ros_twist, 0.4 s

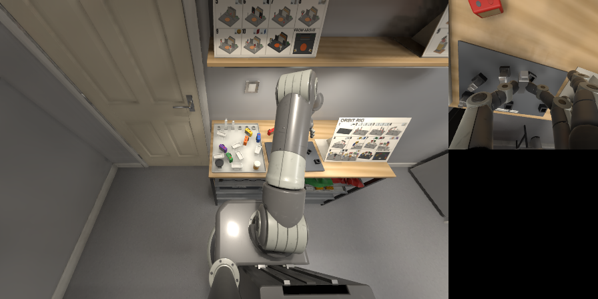R 616 -321 121, -2 -11 -99, 26 -96 10, 12, tips 0 -20 175, 30 95 176, 0 15 177, -30 94 176. Base. Camera 11 155 896, 55 -1 -84, -1 -100 0

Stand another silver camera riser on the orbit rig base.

twist: {linear: {x: -0.090, y: -0.021, z: 0.006}, angular: {x: 0.04, y: -0.83, z: -1.04}}
gripper: {position: 0.000}
thumb: {thumb_x: 0.000, thumb_y: 0.000, thumb_z: 0.000}
index: {index_x: 0.000, index_y: 0.000, index_z: 0.000}
middle: {middle_x: 0.000, middle_y: 0.000, middle_z: 0.000}
ring: {ring_x: 0.000, ring_y: 0.000, ring_z: 0.000}
cmd_vel: {linear: {x: 0.000, y: 0.000}, angular: {z: 0.000}}
